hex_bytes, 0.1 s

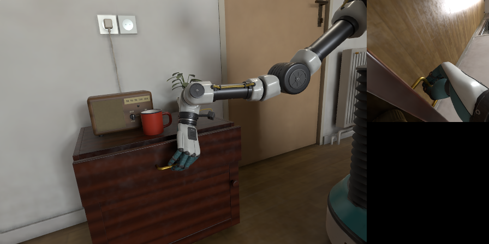R -39 294 608, -54 83 15, 37 39 -84, 0, tips 14 40 123, 22 47 124, 6 49 125, -12 56 122, -28 49 109. Camera 337, -2 24 97, 100 9 0

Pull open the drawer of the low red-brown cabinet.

7FD80C7FC800800800FFF800800800800800800800800800800800800800800800
